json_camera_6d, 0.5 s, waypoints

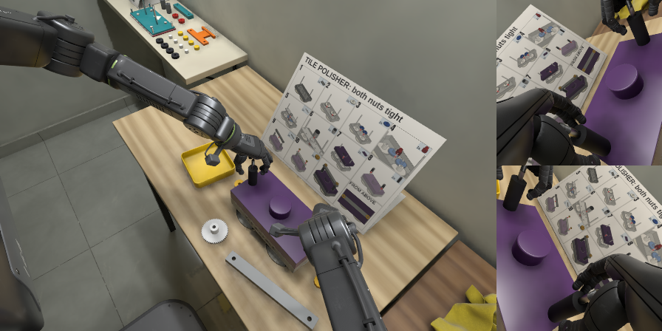R 142 144 644, 0 62 79, 39 -72 57, 38, tips 12 14 104, 19 65 105, 5 65 105, -8 34 55, -18 33 50. L 9 12 747, 0 62 79, -99 9 -8, 39, tips 13 -14 104, 20 -65 105, 5 -65 105, -8 -34 55, -18 -33 50. Base. Camera 724, 0 -62 -79
{"right": {"position": [0.142, 0.144, 0.644], "rotation": [-0.922, -0.307, 0.237, 0.388, -0.724, 0.570], "gripper": 0.038, "thumb": [0.012, 0.014, 0.104], "index": [0.019, 0.065, 0.105], "middle": [0.005, 0.065, 0.105], "ring": [-0.008, 0.034, 0.055], "little": [-0.018, 0.033, 0.050]}, "left": {"position": [0.009, 0.012, 0.747], "rotation": [0.120, 0.780, -0.614, -0.993, 0.093, -0.076], "gripper": 0.039, "thumb": [0.013, -0.014, 0.104], "index": [0.020, -0.065, 0.105], "middle": [0.005, -0.065, 0.105], "ring": [-0.008, -0.034, 0.055], "little": [-0.018, -0.033, 0.050]}, "base": [0.000, 0.000, 0.000]}

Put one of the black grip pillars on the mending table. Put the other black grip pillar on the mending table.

{"right": {"position": [0.142, 0.144, 0.644], "rotation": [-0.921, -0.309, 0.236, 0.389, -0.725, 0.568], "gripper": 0.027, "thumb": [0.013, 0.020, 0.104], "index": [0.020, 0.059, 0.105], "middle": [0.005, 0.058, 0.105], "ring": [-0.008, 0.034, 0.055], "little": [-0.017, 0.033, 0.049]}, "left": {"position": [0.010, 0.012, 0.747], "rotation": [0.121, 0.780, -0.614, -0.993, 0.093, -0.076], "gripper": 0.028, "thumb": [0.013, -0.019, 0.104], "index": [0.020, -0.058, 0.105], "middle": [0.005, -0.060, 0.105], "ring": [-0.008, -0.034, 0.055], "little": [-0.018, -0.032, 0.050]}, "base": [0.000, 0.000, 0.000]}
